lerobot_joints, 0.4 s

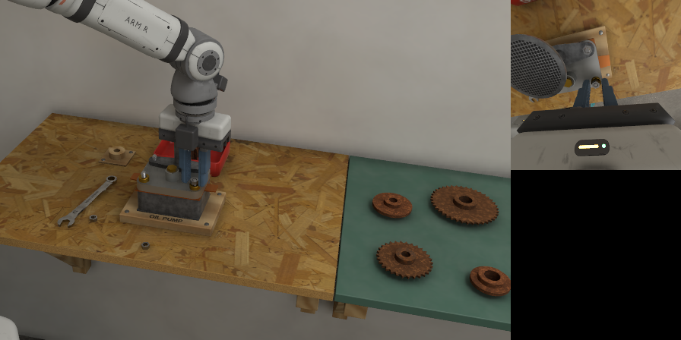R joints 33 16 108 0 56 -35, 460 -259 103, 0 0 -100, 4 -100 0, 20. Torso joints 358. Camera -359 -632 685, 81 26 -53, 34 -94 6
{"j1.pos": 32.9, "j2.pos": 16.3, "j3.pos": 107.6, "j4.pos": -0.1, "j5.pos": 56.1, "j6.pos": -35.0, "grip.pos": 19, "t1.pos": 357.6}

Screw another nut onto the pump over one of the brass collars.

{"j1.pos": 32.8, "j2.pos": 16.2, "j3.pos": 107.6, "j4.pos": -0.1, "j5.pos": 56.2, "j6.pos": -90.6, "grip.pos": 19, "t1.pos": 357.6}
